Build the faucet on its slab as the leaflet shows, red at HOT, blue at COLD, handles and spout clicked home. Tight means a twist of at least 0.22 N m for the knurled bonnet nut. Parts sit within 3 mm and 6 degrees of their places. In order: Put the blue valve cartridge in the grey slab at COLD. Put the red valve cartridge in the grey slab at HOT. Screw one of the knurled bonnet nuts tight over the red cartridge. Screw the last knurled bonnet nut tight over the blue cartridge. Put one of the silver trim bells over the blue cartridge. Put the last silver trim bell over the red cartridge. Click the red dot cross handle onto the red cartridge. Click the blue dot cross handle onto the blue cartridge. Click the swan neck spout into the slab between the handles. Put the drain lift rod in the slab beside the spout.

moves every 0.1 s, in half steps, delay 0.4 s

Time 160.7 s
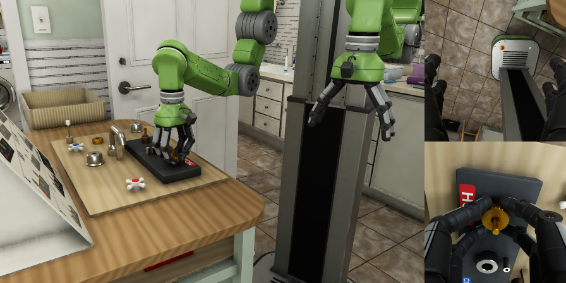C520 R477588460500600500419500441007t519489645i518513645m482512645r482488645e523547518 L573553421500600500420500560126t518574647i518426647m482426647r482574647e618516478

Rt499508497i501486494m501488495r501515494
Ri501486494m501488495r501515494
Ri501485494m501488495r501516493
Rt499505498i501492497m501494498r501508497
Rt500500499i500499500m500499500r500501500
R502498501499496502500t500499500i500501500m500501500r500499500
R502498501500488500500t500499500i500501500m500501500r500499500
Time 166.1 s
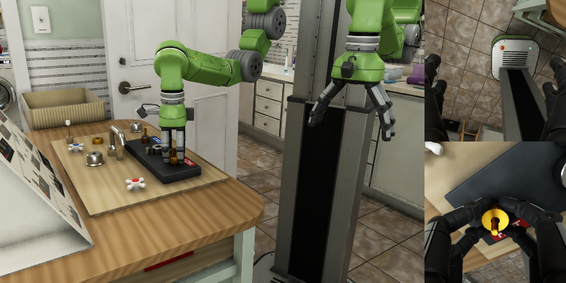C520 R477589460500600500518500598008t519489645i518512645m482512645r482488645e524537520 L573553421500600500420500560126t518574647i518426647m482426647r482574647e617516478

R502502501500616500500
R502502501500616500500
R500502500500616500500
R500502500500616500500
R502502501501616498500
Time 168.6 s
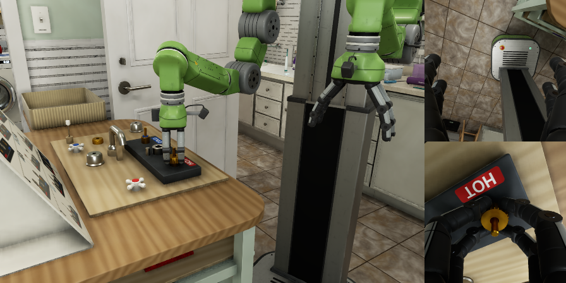C520 R477589460500600500508500400007t520489645i518511645m482510645r482490645e523545518 L573553421500600500420500560126t518574647i518426647m482426647r482574647e617516478

R501498503500500500500
hold
hold
hold
R501500503500506500500t499510496i500485494m500484493r500514494
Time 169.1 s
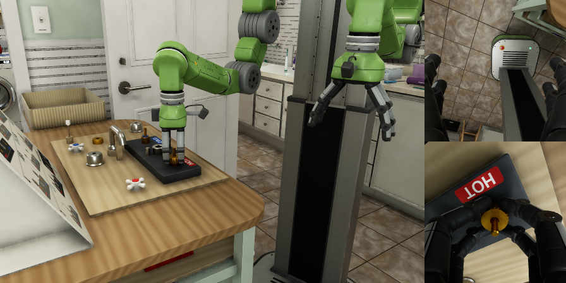C520 R477589460500600500510500400007t520489645i518511645m482510645r482490645e523545518 L573553421500600500420500560126t518574647i518426647m482426647r482574647e617516478

Rt500504499i500494498m500494498r500506498
R501500503500506500500t500499500i500501500m500501500r500499500
Ri500501500r500499500
R501500503t500498500i500502500m500501500r500498500
R501496503t500498500i500502500m500501500r500498500
R502478501t499495500i500506500m500506500r500493500
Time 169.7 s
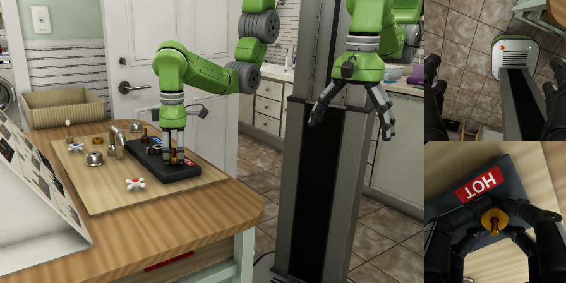C520 R477589460500600500509500400008t520488645i518512645m482511646r482489645e523545518 L573553421500600500420500560126t518574647i518426647m482426647r482574647e618516478

R501458503500500500500t499493500i500506500m500508500r500490500
R492444499500486500500t498492501i500506501m500508501r500490501
R477444499500466500500t499495501i500503501m500504501r500495501
R458456494500444500500t499499501r500499501
R442472496500424500500
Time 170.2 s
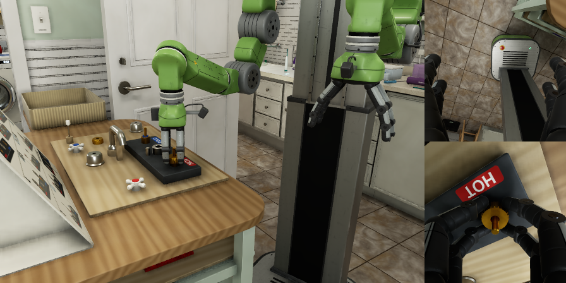C520 R476586460500600500507500400018t520483645i518517646m482516646r482484646e523544518 L573553421500600500420500560126t518574647i518426647m482426647r482574647e618516478

R430482496500406500500
R418484498499392502500
R417484504499386502500
R417482508499386502500
R418482513499386502500
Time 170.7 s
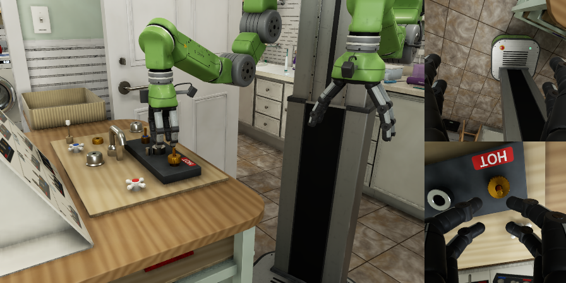C520 R469576459500600500544500410028t518478646i518521646m482522647r482478647e517537513 L573553421500600500420500560126t518574647i518426647m482426647r482574647e618516478

R420482513499386502500
R423484516499392502500
R429486516499402502500
R444488515499422502500
R465490511499446502500
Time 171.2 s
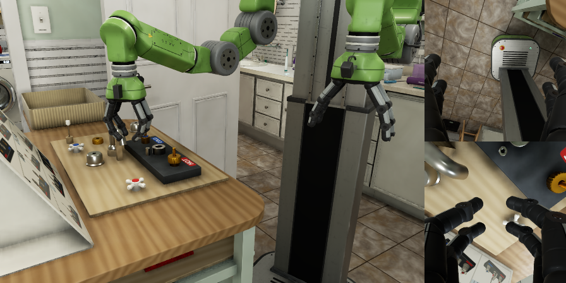C520 R444571460501600500600499501027t518478646i518521646m482521647r482479647e501526506 L573553421500600500420500560126t518574647i518426647m482426647r482574647e618516478

R485494508499472502500
R497498503499490502500
hold
hold
B500499499
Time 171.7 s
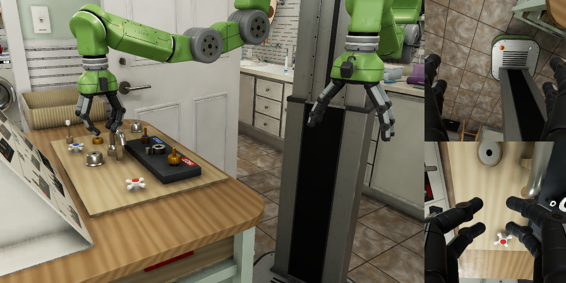C520 R429569463500600500576499565027t518478646i518521646m482521647r482479647e493519505 L573553421500600500420500560126t518574647i518426647m482426647r482574647e618516478

B500495490
B500486473
B500477455
B499470443
B499467438
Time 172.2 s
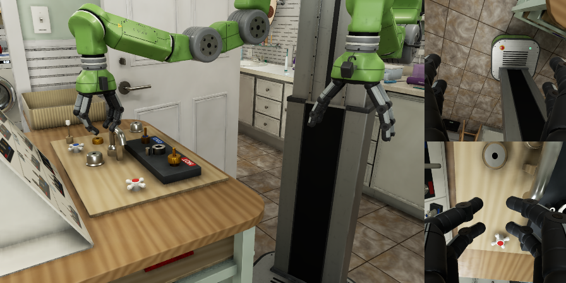C520 R429569463500600500574500567027t518478646i518521646m482521647r482479647e493519505 L573553421500600500420500560126t518574647i518426647m482426647r482574647e617516478

B499469441
B499475451
B499484468
B500493487
hold
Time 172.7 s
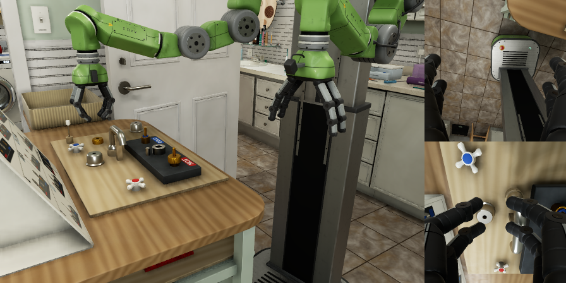C520 R410569502500600500585500552027t518478646i518521646m482521647r482479647e481519534 L544553434500600500432500574126t518574647i518426647m482426647r482574647e597516483

hold
hold
hold
R497500509
hold
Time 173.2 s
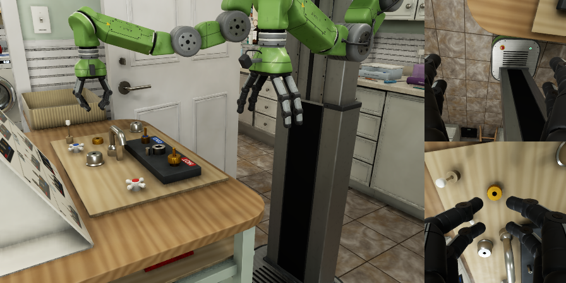C520 R406568519500600500589500545027t518478646i518521646m482521647r482479647e479519542 L535553441500600500438500579126t518574647i518426647m482426647r482574647e592516485

hold
Re500488500 Le498502499
hold
hold
R502510501500496500500
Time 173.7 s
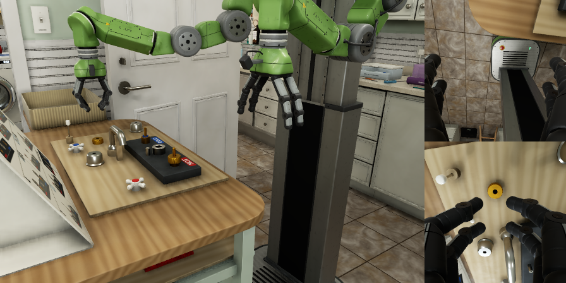C520 R406569519500600500589500545027t518478646i518521646m482521647r482479647e478519542 L534553441500600500438500579126t518574647i518426647m482426647r482574647e592516484

R501524503500490500500
R501546503500484500500
R503562499500478500500
R503562497500476500500
R503550497499480502500
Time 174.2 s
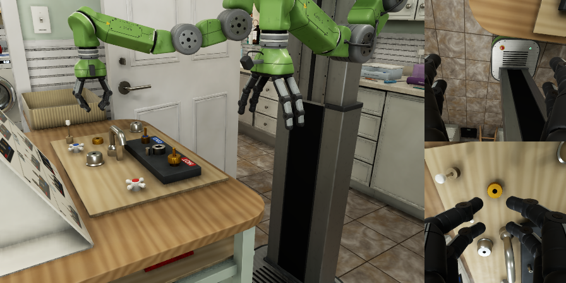C520 R406569519500600500589500546027t518478646i518521646m482521647r482479647e479518542 L534553440500600500438500579126t518574647i518426647m482426647r482574647e592516484

R503530499499488502500
R502510501 L504500501
hold
hold
hold
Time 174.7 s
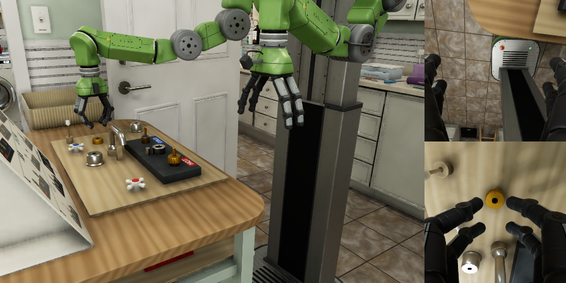C520 R406584519500600501578499562027t518478646i518521646m482521647r482479647e479523542 L534553441500600500438500579126t518574647i518426647m482426647r482574647e592516484

hold
R502522501
R502544501
R502554501
R500548500
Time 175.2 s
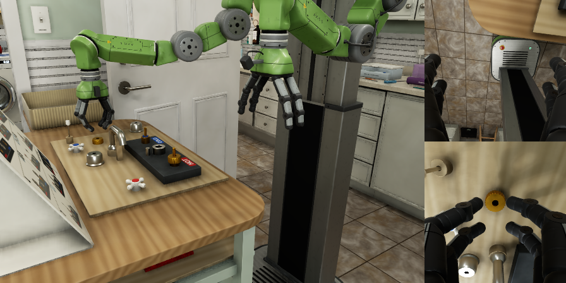C520 R406585519500600500578500563027t518478646i518521646m482521647r482479647e479523543 L534553441500600500438500579126t518574647i518426647m482426647r482574647e592516485

R504530501
hold
R502498501
hold
Rt500502500i500498500m500497500r500503500
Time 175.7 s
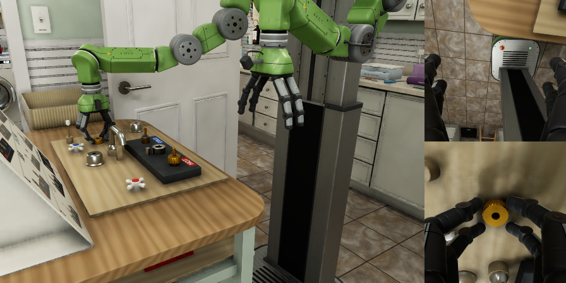C520 R406597519501600501578499563027t518478646i518521646m482521647r482479647e479526542 L534553441500600500438500579126t518574647i518426647m482426647r482574647e592516485

Rt500508500i500492500m500492500r500508500
Rt500502499i500498499m500497499r500503499
Rt500507498i500490497m500490497r500510497
Rt500503500i500497500m500496500r500504500
Rm500500501r500500501
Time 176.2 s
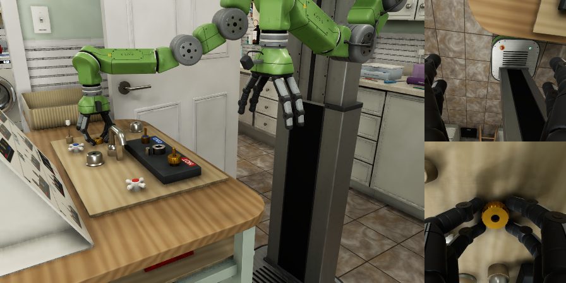C520 R406597519500600500578500563022t518481647i518519647m482519647r482481647e479526542 L534553441500600500438500579126t518574647i518426647m482426647r482574647e592516485

Rt500502499i500495498m500495498r500505498
Rt500508496i500486493m500485493r500514493
R504496501t500511495i500482492m500482492r500518492
R507476498500496500500i500484493r500516493
R514456496500488500500r500516493
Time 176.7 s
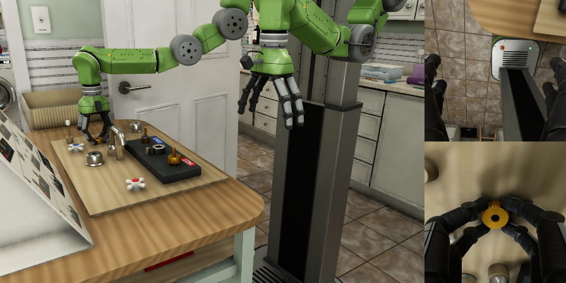C520 R406597519500600500578500563015t518485646i518515646m482515646r482485646e479526542 L534553441500600500438500579126t518574647i518426647m482426647r482574647e592516485

R533438490500474500500t500511495i500484493m500484493r500517492
R554428482500460500500t500512494i500483492m500483492r500518491
R568436479500448500500
R578452473500440500500r500518492
R597462467501424498500
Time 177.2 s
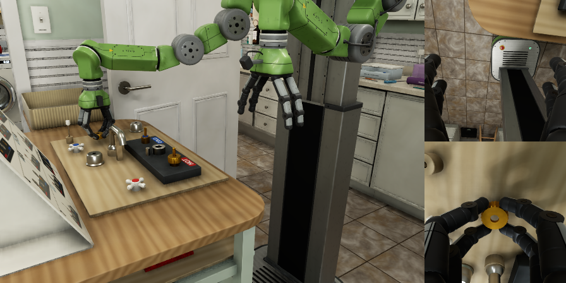C520 R409589518500600500572500570011t519486645i518513645m482512645r482487645e482526543 L534553441500600500438500579126t518574647i518426647m482426647r482574647e592516485

R612464461501412498500
R616466461501408498500
R611468463501412498500
R590476471501430498500
R563484481501450498500
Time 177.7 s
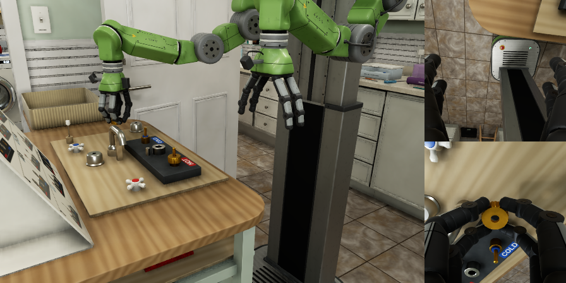C520 R431576510499600500519500598011t519486645i518513645m482512645r482488645e500525545 L534553441500600500438500579126t518574647i518426647m482426647r482574647e592516485

R530492491501474498500
R509496497
R502500501499498497500
R502500501
hold
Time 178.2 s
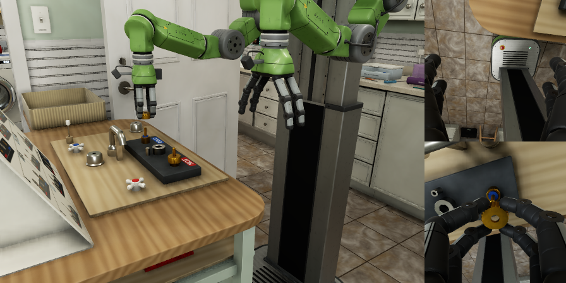C520 R451570503499600500465499594011t519486645i518513645m482512645r482488645e513522548 L534553441500600500438500579126t518574647i518426647m482426647r482574647e592516484

R502500501
R498512499
R494524498
R494532498
R494530498
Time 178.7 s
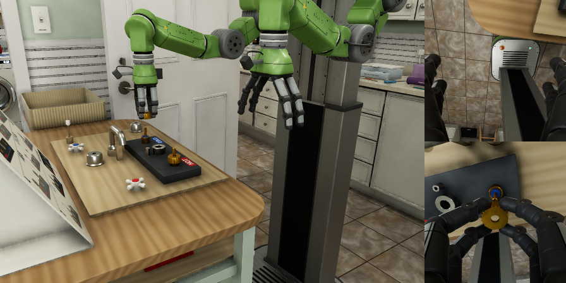C520 R451570503500600500464500593011t519486645i518513645m482512645r482488645e512522548 L534553441500600500438500579126t518574647i518426647m482426647r482574647e592516484

R498530499500500500500
R502526501
R503524503
R501520503
R499518502
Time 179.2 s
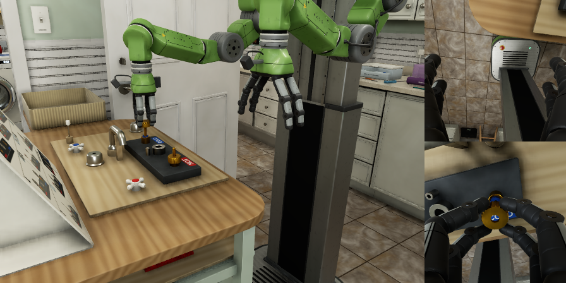C520 R449577502500600500464500593011t519486645i518513645m482512645r482488645e511524548 L534553441500600500438500579126t518574647i518426647m482426647r482574647e592516484

R497516501
R500516500
R502514501t499511495i501482492m501483492r501517492
R501510503
R501510503
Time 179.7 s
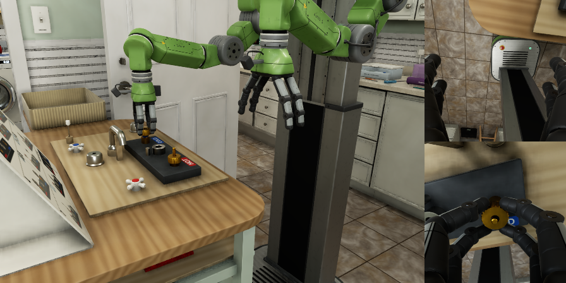C520 R449584503500600500464500593011t519486645i518513645m482512645r482488645e511527548 L534553441500600500438500579126t518574647i518426647m482426647r482574647e592516484

Ri501483492m501483492r501517492
Ri501483492m501483492r501517492
Ri501483492m501483492r501517492
Ri501483493m501483493r501517493
R502510501500504500500t499512495i501483493m501484493r501518492
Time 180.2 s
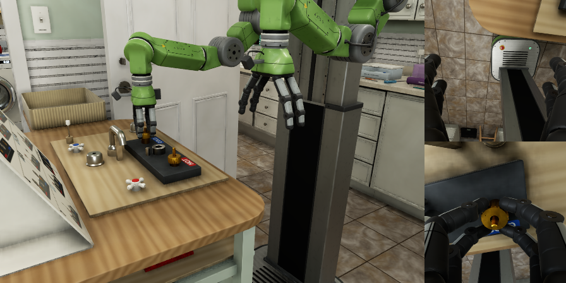C520 R449586503500600500464500593011t519486645i518512644m482512644r482488645e511528548 L535553441500600500438500579126t518574647i518426647m482426647r482574647e592516484

R502508501500520500500i501483493m501484493r501518492
R502508501500542500500i501483493m501483493r501517492
R502508501501576498500i501483493m501483493r501517493
R500504500498606499500i501483492m501483492r501517492
R500500500500620500500i501482492m501483492r501516493
R500500500500622500500i501482492m501483492r501516493
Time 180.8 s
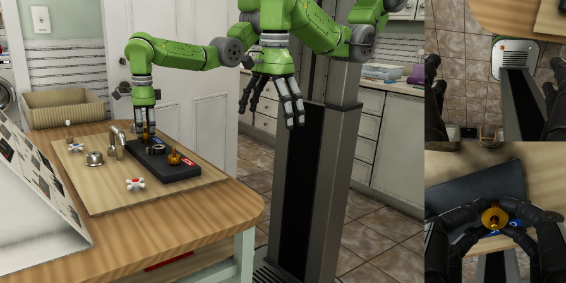C520 R449586503499600500474500596011t518486645i518513644m482512644r482488645e511528548 L534553441500600500438500579126t518574647i518426647m482426647r482574647e592516484

R500500500500622500500i501482492m501483492r501516493
R500500500500624500500i501482492m501483492r501516493
R502500501500624500500i501482492m501483492r501516493
R502500501500624500500i501482492m501483492r501516493
R502500501500622500500i501482492m501483492r501516493
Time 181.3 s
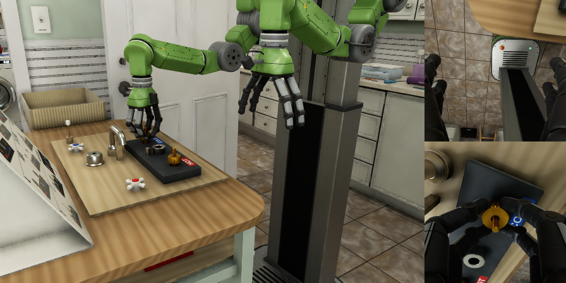C520 R449587503500600500565500576011t518486645i518513645m482512645r482488644e511532548 L534553441500600500438500579126t518574647i518426647m482426647r482574647e592516484

R502500501500622500500i501482492m501483492r501516493
R502500501500622500500i501482492m501483492r501516493
R502500501498622499500i501482492m501483492r501516493
R502500501498622499500i501482492m501483493r502516493
R502500501500622500500i502482492m502483493r502516493
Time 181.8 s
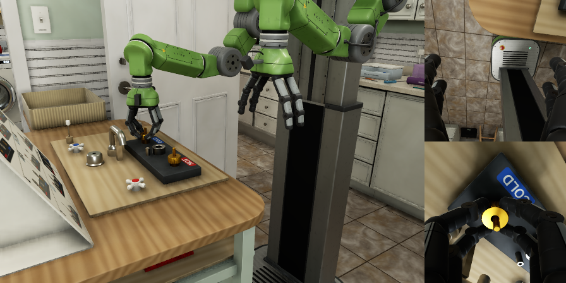C520 R449587502499600500593501464011t518486645i518513645m482512645r482488645e511537547 L534553441500600500438500579126t518574647i518426647m482426647r482574647e592516484

R502500501500622500500i502482492m502484493r502516493
R504500501500622500500i502482492m502483492r502516493
R504500501498624499500i502483492m502484492r502516493
R504500501498624499500i502483492m502483492r502516493
R504500501500622500500i502483492m502484492r502516492
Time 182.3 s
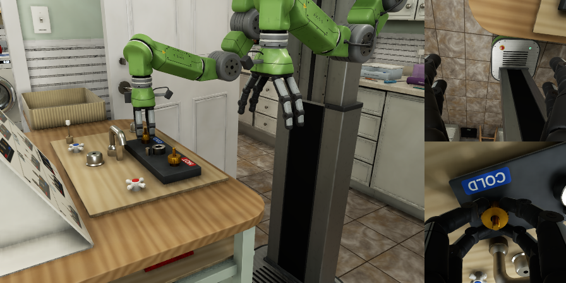C520 R449587503500600500509500400011t518486645i518513645m482512645r482488645e510540547 L534553441500600500438500579126t518574647i518426647m482426647r482574647e592516484

R503500499501622498500i502483492m502484492r502516493
R503500499500622500500i502483492m502483492r502516493
R503500499500614500500i502483492m502484492r502516493
R503500499500572500500i502483492m502483492r502516493
R503500499500528500500i502483492m502483492r502516493
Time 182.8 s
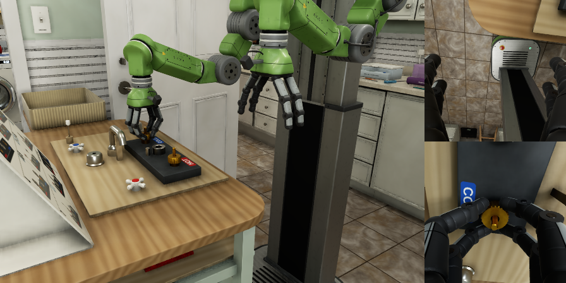C520 R449587503500600500414500449011t518486645i518513645m482512645r482488645e510543546 L534553441500600500438500579126t518574647i518426647m482426647r482574647e592516485

Ri502483492m502483492r502516493
Ri502483492m502483492r502516493
R502498501500500500500i502483492m502483492r502516493
Ri502483492m502483492r502516493
Ri502482492m502483492r502516493
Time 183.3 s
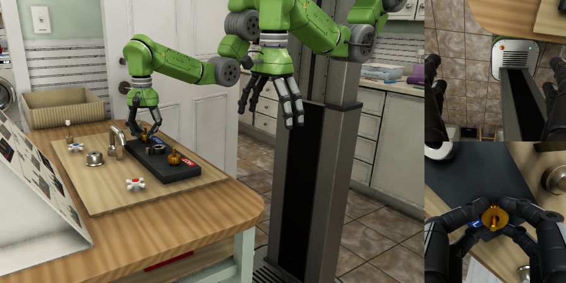C520 R449587503500600500400500501011t518486645i518513645m482512645r482488645e509544546 L534553441500600500438500579126t518574647i518426647m482426647r482574647e592516484

Ri502482492m502484492r502516493
Ri502482492m502483492r502516493
Ri502482492m502483492r502516493
Ri502482492m502484492r502516493
Ri502482492m502484492r502516493
Ri502483493m502484493r502515493
Rt500506498i501492497m501492497r501508497
R503500499t500499500i500499500m500500501r500500501
R503500499500494500500i500501500m500501500r500499500
R503502499500486500500t500498500i500501500m500501500r500499500
R502502501500456500500t500498500i500502500m500501499r500498499
R502500501500416500500t500497500i500502500m500502500
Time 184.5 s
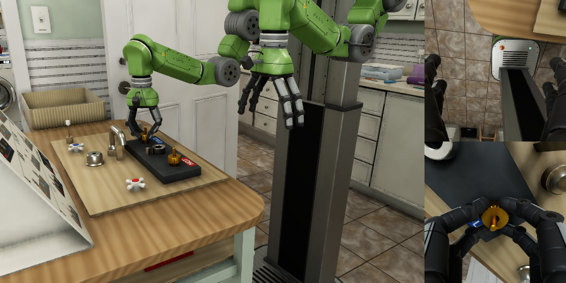C520 R449587503500600500400500501012t519485645i518513645m482512645r482488645e509544546 L534553441500600500438500579126t518574647i518426647m482426647r482574647e592516484

R502500501500388500500i500502499m500502499r500499499
R502500501500380500500
R502500501498380499500t500501500
R504498501498380499500
R502498501500380500500r500501500
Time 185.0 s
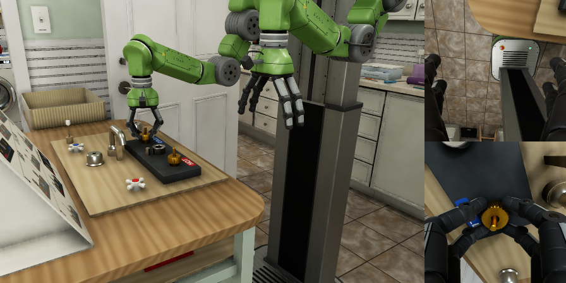C520 R449587503500600500409500459019t519482645i518517645m482515645r482484645e510543546 L534553441500600500438500579126t518574647i518426647m482426647r482574647e592516484

R502500501500380500500i500499500
R502498501500380500500
R502498501499380502500
R502498501499382502500
R501500503500380500500
